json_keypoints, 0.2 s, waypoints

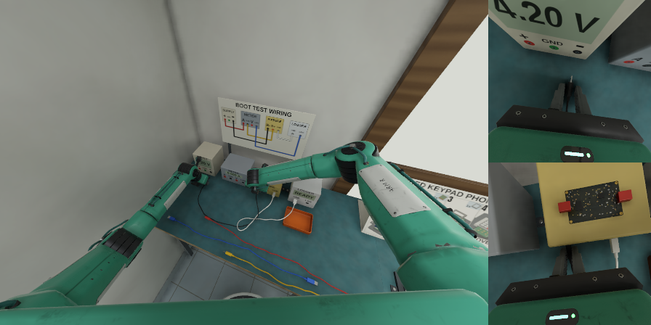R 663 -99 42, 38 -16 -91, -39 -92 0, 11. L 742 206 18, 38 -18 -91, -41 -91 1, 21. Base. Camera 139 -3 776, 71 -2 -71, -3 -100 0
{"right": {"points": [617.9, -79.6, 151.7, 669.2, -85.2, 42.3, 657.3, -113.3, 42.3]}, "left": {"points": [695.9, 228.0, 126.9, 733.5, 187.8, 18.4, 750.2, 224.8, 18.1]}, "base": [0.0, 0.0, 0.000]}

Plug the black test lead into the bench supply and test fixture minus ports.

{"right": {"points": [615.7, -78.7, 151.3, 664.6, -88.8, 41.8, 656.8, -107.3, 41.8]}, "left": {"points": [697.2, 226.6, 118.2, 735.3, 186.7, 9.8, 751.9, 223.7, 9.5]}}
